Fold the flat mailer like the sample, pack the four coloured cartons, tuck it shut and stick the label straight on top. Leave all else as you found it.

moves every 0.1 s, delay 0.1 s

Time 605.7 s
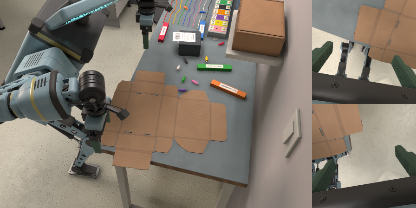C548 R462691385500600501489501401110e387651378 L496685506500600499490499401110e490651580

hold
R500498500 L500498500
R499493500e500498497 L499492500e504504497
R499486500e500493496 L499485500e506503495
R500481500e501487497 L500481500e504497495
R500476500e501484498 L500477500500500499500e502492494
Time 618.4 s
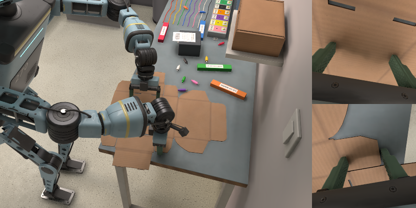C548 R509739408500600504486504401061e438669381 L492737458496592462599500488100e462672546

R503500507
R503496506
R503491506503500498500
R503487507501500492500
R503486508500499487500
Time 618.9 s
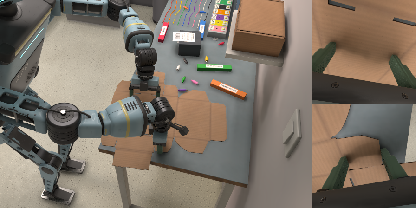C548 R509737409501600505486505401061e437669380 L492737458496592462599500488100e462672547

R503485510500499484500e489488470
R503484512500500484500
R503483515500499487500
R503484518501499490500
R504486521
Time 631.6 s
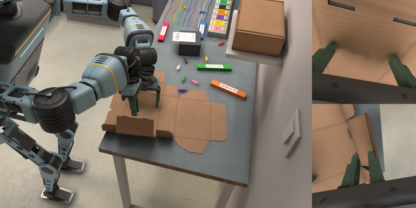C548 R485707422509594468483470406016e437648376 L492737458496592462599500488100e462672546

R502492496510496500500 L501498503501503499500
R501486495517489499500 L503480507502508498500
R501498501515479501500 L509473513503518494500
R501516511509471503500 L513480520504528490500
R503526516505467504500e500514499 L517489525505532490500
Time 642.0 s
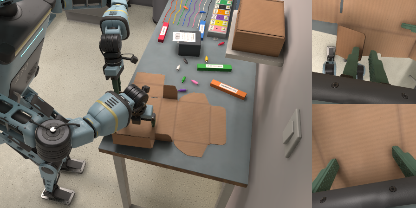C548 R488738434503597523599500486100e432672368 L464725465505594467484469406019e459665558

L500519493489501506500
L502513494492501505500
L509488499499500503500
L518465507506500500540
L524464516509500499500
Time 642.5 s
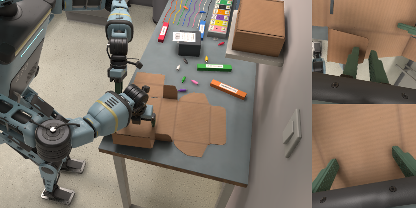C548 R488738434503597523599500486100e432672368 L466726463497590457487457411019e456671563

L526479525510500500500e502476503
L530497536511500500500
L534509543511500499500
L534515546511500499500
L534516547510499500500
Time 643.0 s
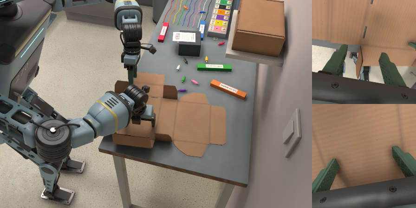C548 R488738434503597523599500486100e432673368 L481720481498597475486475404059e456661566

L534515546510499500500
L533516544510500499500
L525521533508500499500e499501501
L517526522506500499500
L509528509
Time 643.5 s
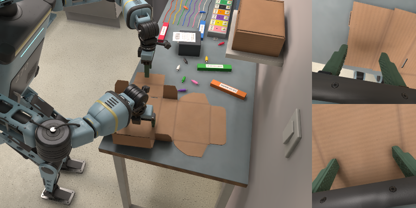C548 R488738434503597523599500486100e432672368 L496730504499600491487491401059e454662570

L503527501501500500500
L501516495
L501506492
L500505489
L499504487
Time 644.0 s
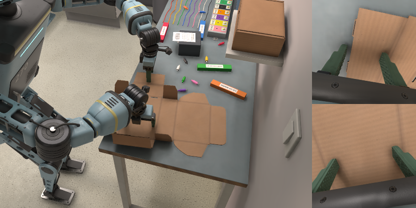C548 R488738434503597523599500486100e432672368 L497738504499600495487495401061e455665568

L499504489
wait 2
L500502493
L500500492
L500496493
L500491493497501500500
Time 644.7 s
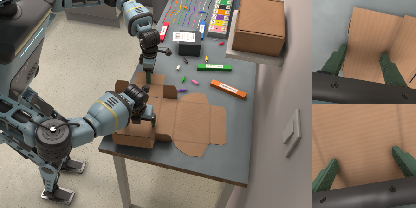C548 R488738434503597522599500486100e432672368 L497738503499600495487495401062e456665566

L499487492497500496500
L499485490496500492500
L499485488496501490500
L499484487496501490500
L498483484496500492500
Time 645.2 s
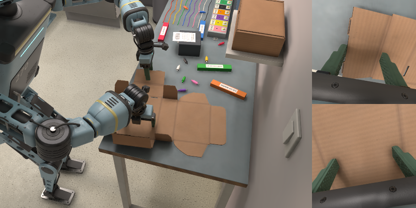C548 R488738434503597522599500486100e432672368 L497730501512599493486495401062e454662570

L498484481497500494500
L498485477
L497487474497501500488e508491487
L497491474495501501500e506495490
L497496475492501503485
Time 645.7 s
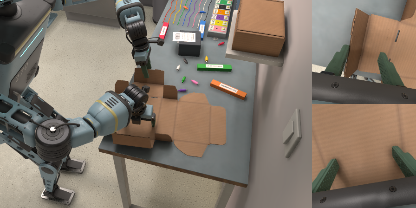C548 R488738434503597523599500486100e432672368 L496720492520598491485494401050e456658568

L498501477490502505500
L498505478489502506490
L499511481487502507500
L499511485488502507520
L501494496498500503500
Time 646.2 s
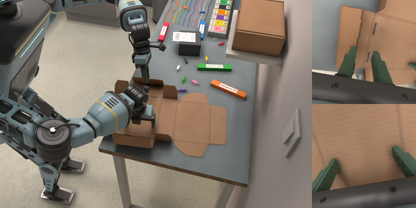C548 R488738434503597523599500486100e432672368 L494721481510596472483474405030e457661565

L503476508507499498500
L506478527509499497500
L508494545508499499500
L509512550506499500500e485498526
L508524541505499499500e487503521
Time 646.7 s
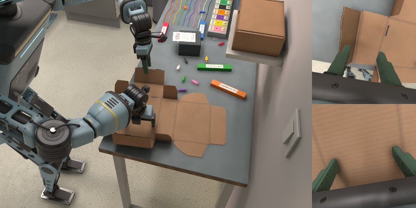C548 R488738434503597523599500486100e432672368 L496715495511598483485484402050e454658570

Re500503501 L505530522e494508509
L502529503503500500490
L500516488504500500500
L498502479504499500478
L498494477504499499500
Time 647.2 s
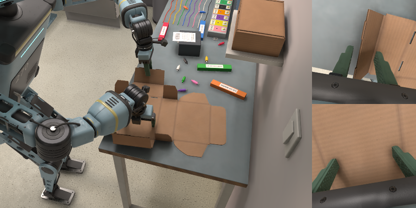C548 R488738434503597523599500486100e432671368 L497727500512599490485492401033e453661572

L499494481504500499474
L501497489503500500500
hold
hold
hold
hold
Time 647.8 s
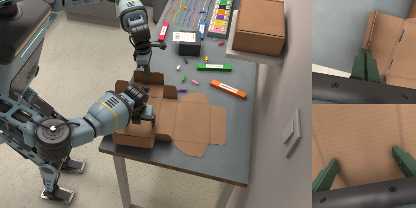C548 R488738434503597523599500486100e432671368 L496724493513599495486497401002e457659565

L501489495504499500500
L500476489509499499500
L499469479513498498500
L498468470514498498500
L497473463513498498500
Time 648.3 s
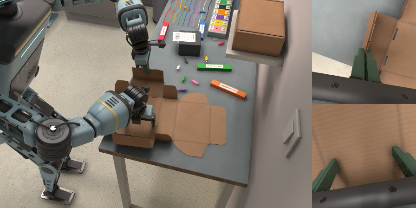C548 R488738434503597523599500486100e432671368 L495714488515598512488514402002e461654556

L497481463511497498500
L498490471508498498500
L500496482505498498514
L502499491
L502500497
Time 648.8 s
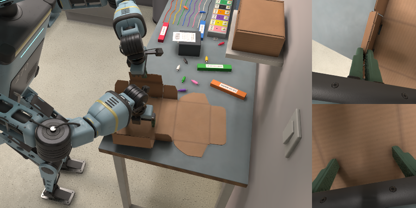C548 R488738434503597523599500486100e432672368 L493706473517594529491531405013e466648532

hold
L501500501498500500518
L499492505489502501500
L494486510481504501500
L480499513480504497500e491504554
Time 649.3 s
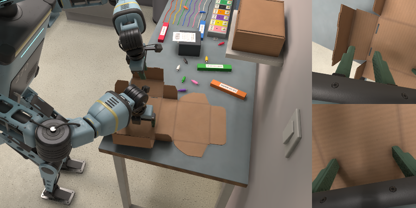C548 R488738434503597523599500486100e432671368 L492703474518597518490520403034e465647536

L465518512482504494500e488512552
L458527511484504492500
L457527511485504491500
L456527511485504492500
L459524509486504493500
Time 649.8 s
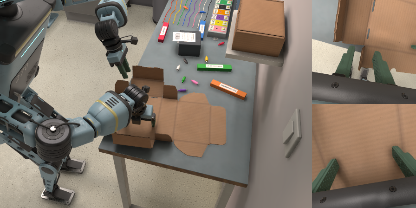C548 R488738434503597523599500486100e432672368 L472713480532594485482490402034e458654563

L475515506491503495500
L493505502
L501501499
L502501499500500501500
hold
